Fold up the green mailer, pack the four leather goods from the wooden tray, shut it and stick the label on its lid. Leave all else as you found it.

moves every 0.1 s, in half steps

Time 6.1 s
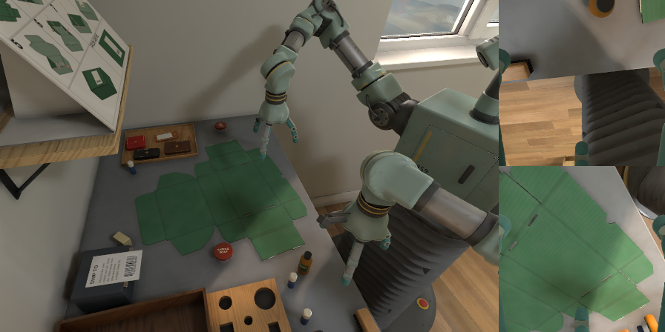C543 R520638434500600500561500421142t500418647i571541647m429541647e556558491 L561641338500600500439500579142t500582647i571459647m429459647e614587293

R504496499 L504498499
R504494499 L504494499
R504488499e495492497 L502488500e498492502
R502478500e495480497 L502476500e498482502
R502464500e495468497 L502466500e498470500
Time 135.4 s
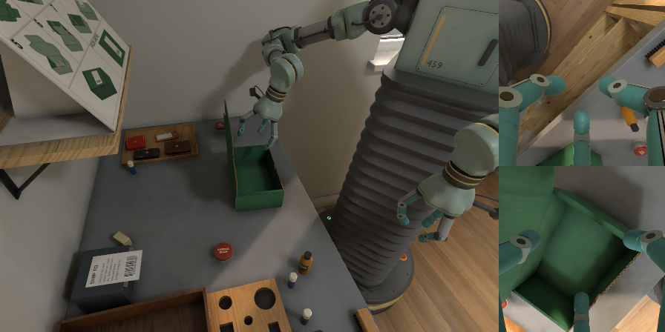C543 R507638440466594494593534514091t500446647i547527646m454526647e526588513 L598628344493600499495498400039t500528647i524486646m476486647e667593329

R501496535500510500500 B497498519
R500496535500510500500 B497498518
R501496534501508502500 B497498517
R501498534500508500500 B497498517
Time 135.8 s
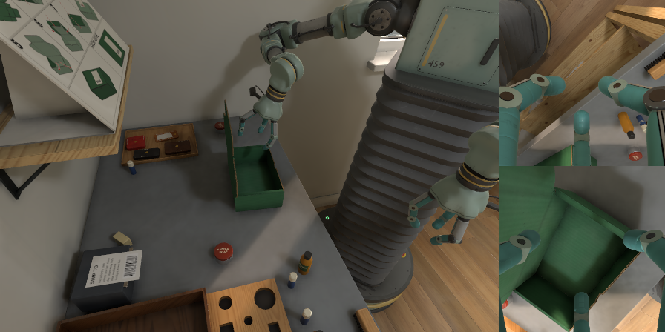C543 R507638440466594495593534514091t500446647i547527646m454526647e523583514 L604629343493600498500498400039t500528647i524486646m476486647e673593332

R501498531500508500500 B497498516
R500496530500508500500 B497498515
R501496527500506500500 B498499514
R500496527500506500500 B498499513
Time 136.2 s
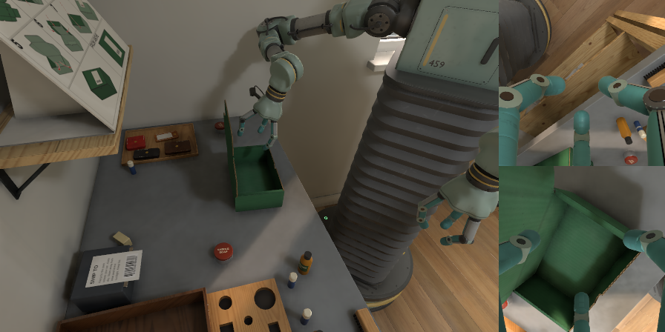C543 R507638440466594495593534514091t500446647i547527646m454526647e521578513 L609628343493600498504498400039t500528647i524486646m476486647e679593334

R503498523500506500500 B498499512
R502498523501506502500 B498499511
R501496521501506502500 B498499510
R501496522 B498499509
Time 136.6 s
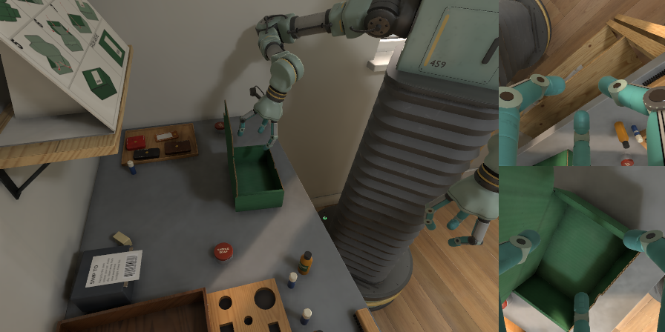C543 R507638440466594495593534514091t500446647i547527646m454526647e520577513 L612628342493600498508498400039t500528647i524486646m476486647e682593336

R502496519500504500500 B499499509
R501498517500504500500 B499499508
R501496513 B499499506
R500496511 B499499505
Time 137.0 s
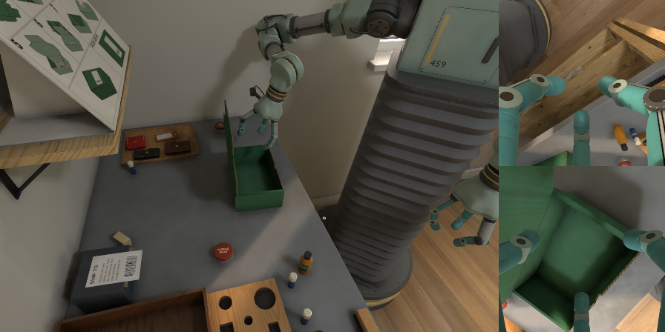C543 R507638440466594495593534514091t500446647i547527646m454526647e520577513 L615628342493600498510498401039t500528647i524486646m476486647e685593338

R502496510500502500500 B499499505
R502498510
R503496507500502500500 B500500502
R502496506
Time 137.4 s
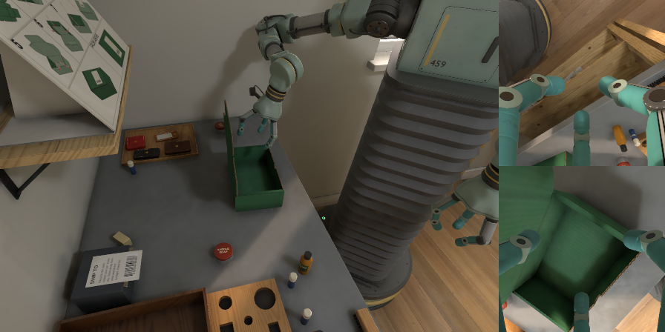C543 R507638441466594495593534514091t500446647i547527646m454526647e520577514 L616628342493600497511498401039t500528647i524486646m476486647e686593339

hold
hold
hold
hold
hold
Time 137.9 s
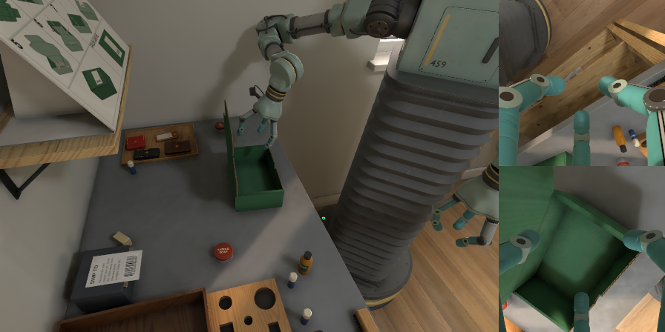C543 R507638441466594495593534514091t500446647i547527646m454526647e520577514 L616628342493600497511498401039t500528647i524486646m476486647e686593339

R503496501 L503502501
R503494501e494500496 L503506501e498510501
Re492504497 L503514501e498518501
Re492508497 L503520501e497524499
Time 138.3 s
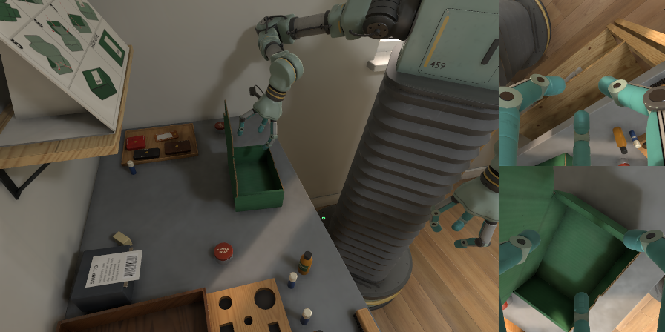C543 R507638441466594495593534514091t500446647i547527646m454526647e520578514 L616630342493600497511498401039t500528647i524486646m476486647e686594339

Re490510496 L503526501e497530499
Re490512496 L503530501e497534499
Re490514496 L503536501e497540499
Re490518496 L503540501e497544499
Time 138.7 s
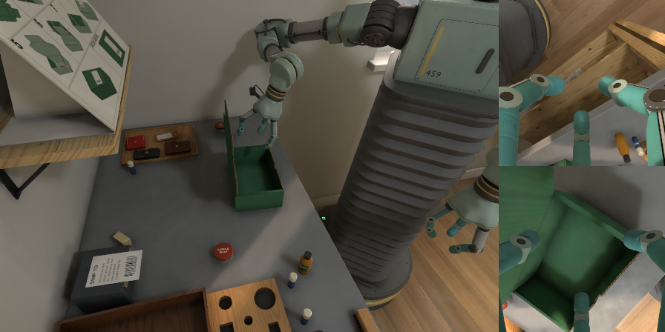C543 R507638441466594495593534514091t500446647i547527646m454526647e519580514 L616636342493600497511498401039t500528647i524486646m476486647e686600339

R503494501e489522494 L503544501e497548499
Re489526494 L503548501e497552499
Re488528492 L503550501e497554499
Re488530492 L503552501e498556501
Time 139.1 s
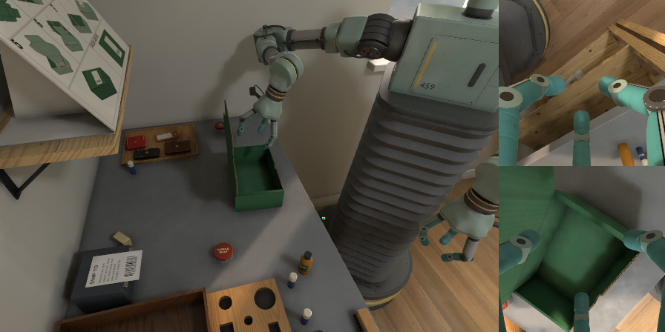C543 R507638441466594495593534514091t500446647i547527646m454526647e518585513 L616646342493600497511498401039t500528647i524486646m476486647e686609339

Re488530492 L503552501e498556501
Re490530491 L503550501e498554501
Re490528491 L503550501e498554501
R503496501e489526489 L503548501e498552501
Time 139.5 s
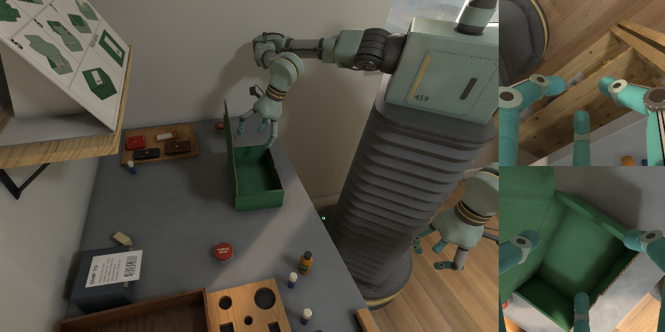C543 R507638441466594495593534514091t500446647i547527646m454526647e516591513 L616654342493600497511498401039t500528647i524486646m476486647e686618339

Re489524489 L503546501e498550501
Re489522489 L503540501e498544501
Re492520490 L503536501e498540501
R503498501e492518492 L503530501e498534501
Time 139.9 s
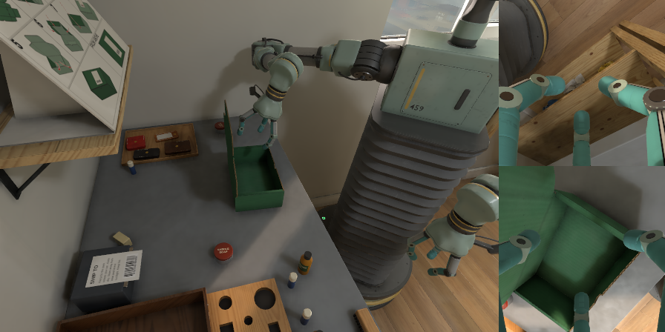C543 R507638441466594495593534514091t500446647i547527646m454526647e515596512 L616662342493600497511498401039t500528647i524486646m476486647e686626339

Re492514492 L503526501e498530501
L503520501e498524501
L503514501e498516501
Le498510501
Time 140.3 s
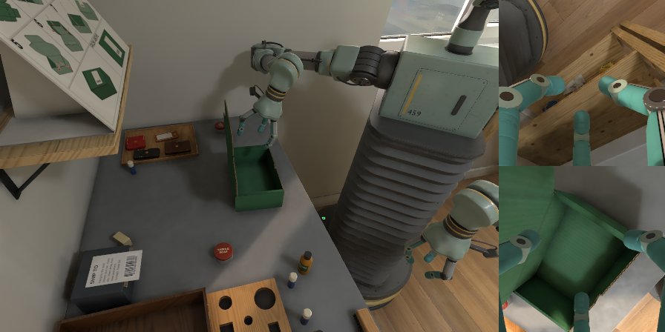C543 R507638441466594495593534514091t500446647i547527646m454526647e514598511 L616666342493600497511498401039t500528647i524486646m476486647e686630339

hold
hold
hold
hold
E489498
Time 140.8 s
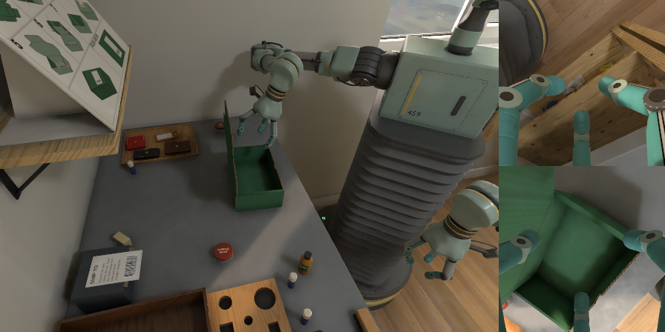C543 R507638441466594495593534514091t500446647i547527646m454526647e514599511 L616666342493600497511498401039t500528647i524486646m476486647e686631338

E465493
E432487
E399481
L503498501 E372476
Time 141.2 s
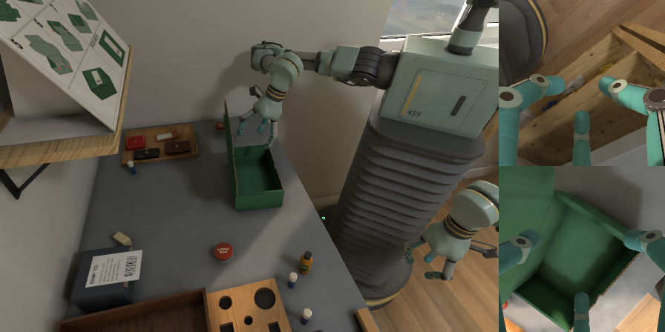C543 R507638441466594495593534514091t500446647i547527646m454526647e514599511 L616666342493600497511498401039t500528647i524486646m476486647e686631338

E355472
E348471
E352472
E368475
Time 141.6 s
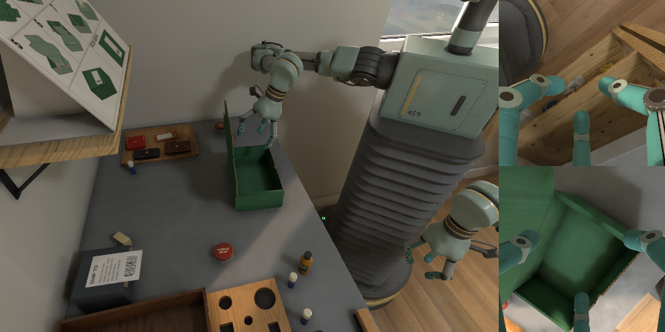C543 R507638441466594495593534514091t500446647i547527646m454526647e514599511 L616666342493600497511498401039t500528647i524486646m476486647e686631338

E394480
E428486
hold
hold
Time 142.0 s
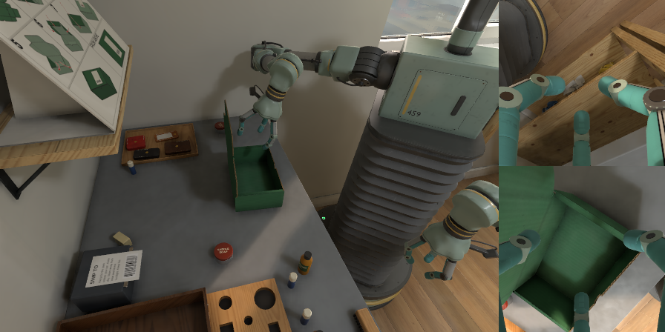C543 R507638441466594495593534514091t500446647i547527646m454526647e514599511 L616666342493600497511498401039t500528647i524486646m476486647e686631338

hold
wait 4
R504498500
R506498496
R511500489500496498500
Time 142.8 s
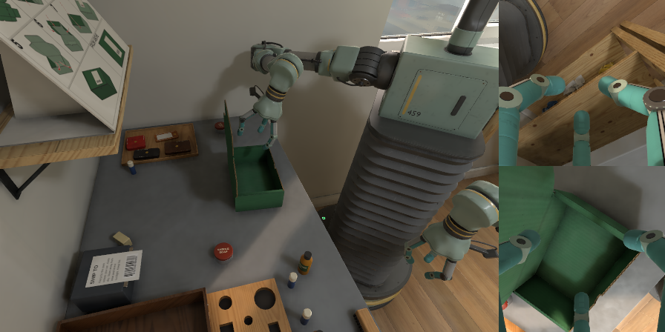C543 R507638441466594495593534514091t500446647i547527646m454526647e514598510 L616666342493600497511498401039t500528647i524486646m476486647e686631338

R517500481500494496500
R522502472500492494500
R526504464500490494500
R529506460502490494500
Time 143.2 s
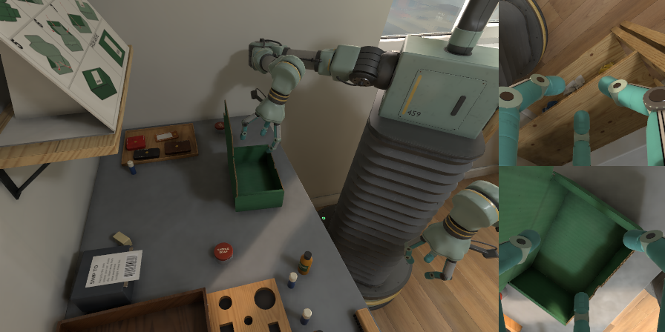C543 R510639436469595494593532518091t500446647i547527646m454526647e512595507 L616666342493600497511498401039t500528647i524486646m476486647e686631338

R533508458502488494500
R535508460502488494500
R536508462502488494500e481434451 Le498500500
R534506468504488494500e486420447
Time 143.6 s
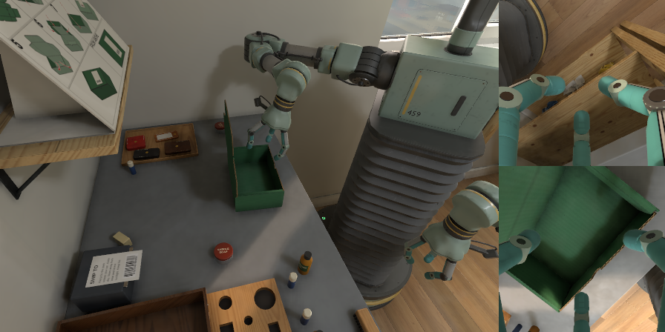C543 R516641429473596493593528525091t500446647i547527646m454526647e508586499 L616666342493600497511498401039t500528647i524486646m476486647e686631338

R528504474504490496500e491408453
R521504485504492498500e501398452
R514502495504496500500e507398461
R504500504e518394465
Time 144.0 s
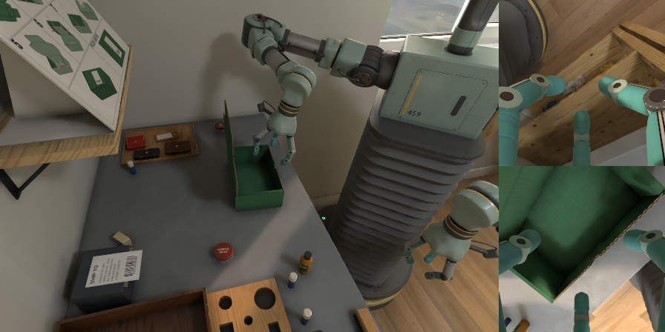C543 R519642425475597495592526530091t500446647i547527646m454526647e507569491 L616666342493600497511498401039t500528647i524486646m476486647e686630338

R495496512502502502500e524394474
R487490521502504502500e533394480
R480486527500508504500e539396485
R474482534500510504500e546402491
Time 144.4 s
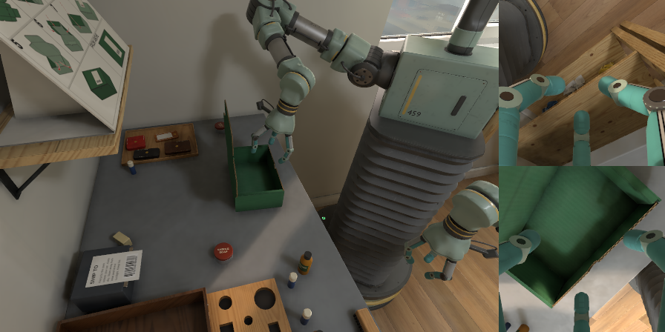C543 R518642427474597496592526530091t500446647i547527646m454526647e512550488 L616666342493600497511498401039t500528647i524486646m476486647e686630338

R472478536498510506500e548408497
R471474540496512506500e552416503
R471470540494512506500e552424505
R473470540494512506500e551436507
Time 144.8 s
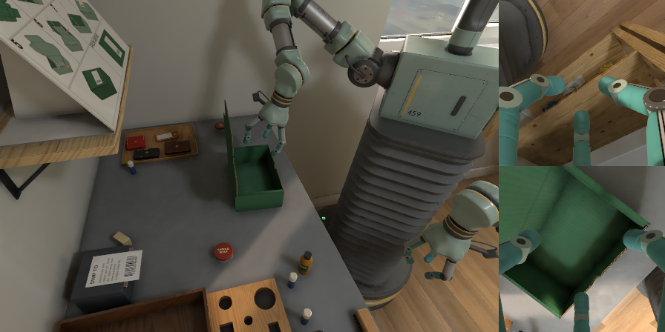C543 R513639433471596497593529523091t500446647i547527646m454526647e521535488 L616666342493600497511498401039t500528647i524486646m476486647e686630338

R476472538494510506500e545446507
R480474533496510506500e538458505
R486478527496508504500e530466504
R489482519496506504500e522478501
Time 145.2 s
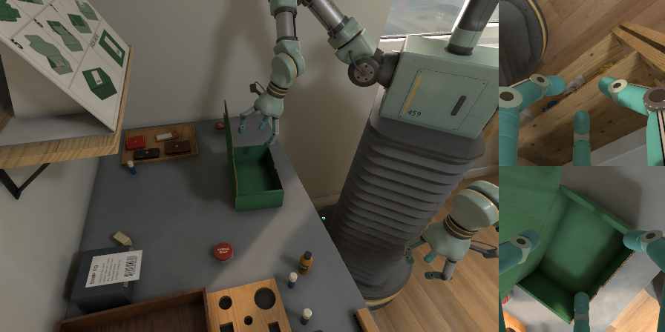C543 R508634439467594496593533516091t500446647i547527646m454526647e529527491 L616666342493600497511498401039t500528647i524486646m476486647e686630338

R495488512
hold
hold
hold
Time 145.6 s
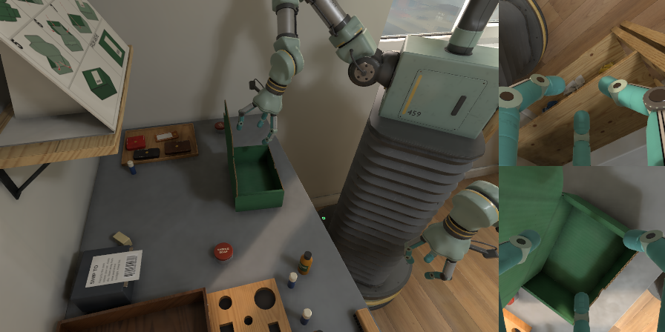C543 R507633441466594495593534514091t500446647i547527646m454526647e531525491 L616666342493600497511498401039t500528647i524486646m476486647e686630338

R489486543503500490500e514510553
R476474586505498478500e531526608
R466466619506496468500e547532633
R466466629506494464500e547530611
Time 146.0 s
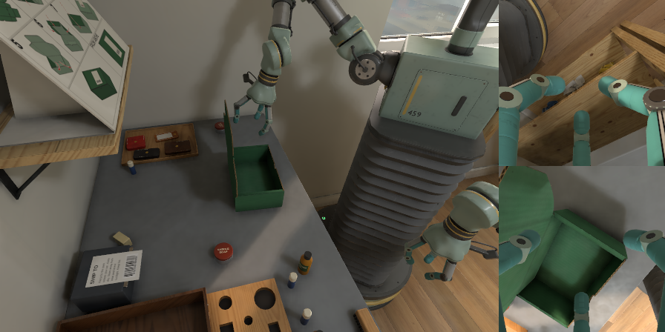C543 R503630452476597497596525515091t500446647i547527646m454526647e536528506 L616666342493600498511498401039t500528647i524486646m476486647e686630338

R464466629508492463500
R462464623508492463500
R451468601504494472500
R435476574503494484500
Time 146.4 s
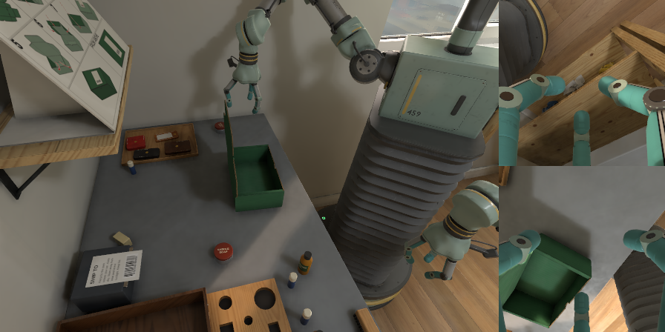C543 R498625471495600500598505519091t500446647i547527646m454526647e542533519 L616666342493600497511498401039t500528647i524486646m476486647e686631339

R412486536500494500500
R390494503499496514500
R376500478495496522500
R372502470494498526500
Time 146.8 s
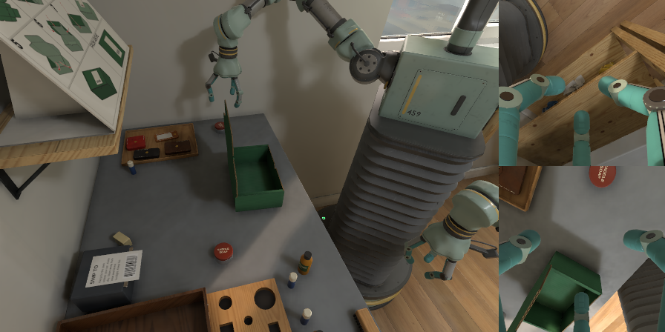C543 R478624476493600498597507523091t500446647i547527646m454526647e535540518 L616666342493600497511498401039t500528647i524486646m476486647e686631339

R372502468494496528500e440550470
R372500468494498528500
R372500468494496528500
R374504468494498528500
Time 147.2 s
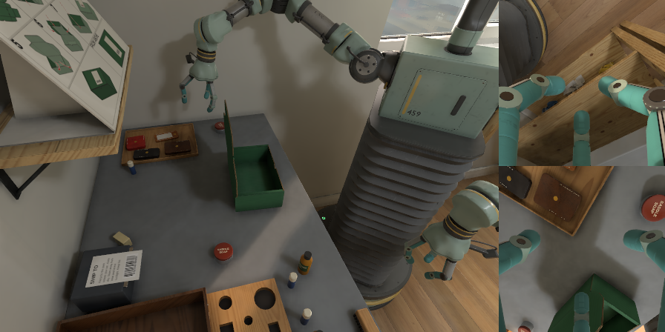C543 R455624471478597494595522524091t500446647i547527646m454526647e525549513 L616666342493600497511498401039t500528647i524486646m476486647e686631339

R386530473496498524500
R404560478495498520500
R427578483497498516500
R445574488497498512500
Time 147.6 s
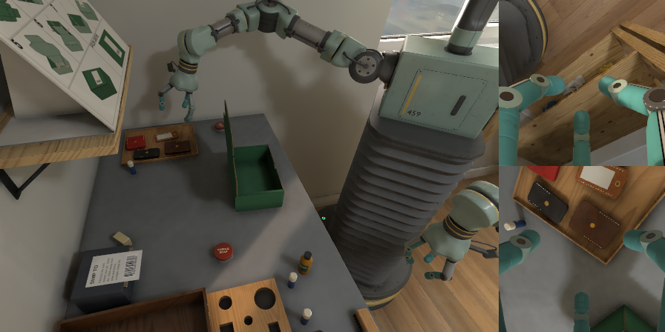C543 R437633466467594491591534524091t500446647i547527646m454526647e516563508 L616666342493600497511498401039t500528647i524486646m476486647e686631339

R467548492
hold
R500502498
hold
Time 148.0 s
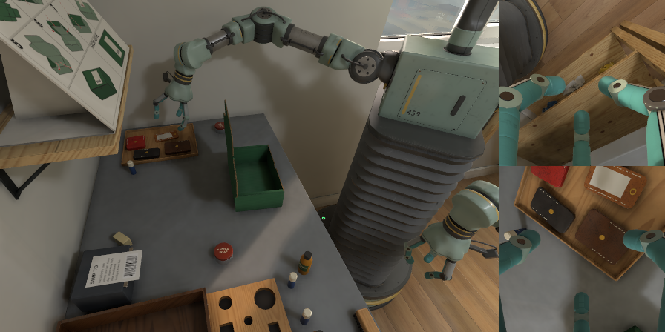C543 R432639465465593490590537525091t500446647i547527646m454526647e513569506 L616666342493600497511498401039t500528647i524486646m476486647e686631339

hold
hold
R502498502
R500510502
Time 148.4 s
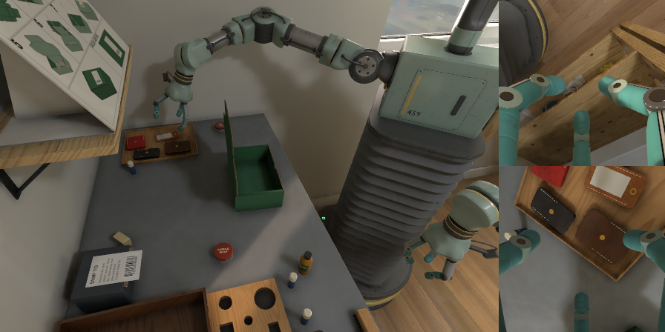C543 R432639465465593490590537525091t500446647i547527646m454526647e513569506 L616666342493600497511498401039t500528647i524486646m476486647e686631339

R496534500500502502500
R492556501
R490570501
R488574501500502500500
